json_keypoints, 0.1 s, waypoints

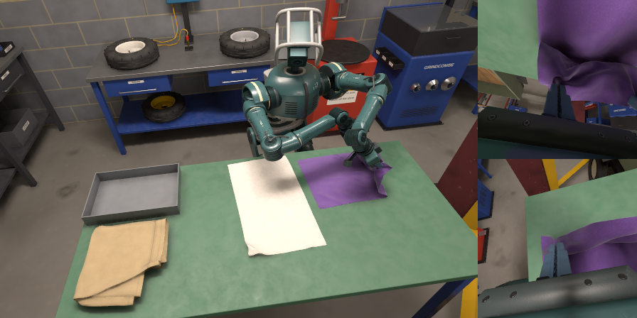R 395 151 949, 16 64 -75, 97 -24 0, 2. L 548 108 961, 16 63 -76, -97 25 0, 3. Base. Camera 1147 -696 1823, -69 24 -69, 37 93 -5
{"right": {"points": [376.2, 74.0, 1039.0, 384.5, 153.3, 948.6, 406.0, 147.8, 948.6]}, "left": {"points": [528.8, 32.6, 1052.6, 537.3, 110.5, 961.1, 559.3, 104.9, 961.2]}, "base": [0.0, 0.0, 0.000]}

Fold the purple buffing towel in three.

{"right": {"points": [378.5, 83.3, 1039.9, 387.7, 172.0, 958.6, 411.8, 166.0, 958.5]}, "left": {"points": [532.8, 50.7, 1063.8, 540.9, 133.9, 976.8, 565.7, 127.5, 976.8]}, "base": [0.4, 0.5, 0.000]}
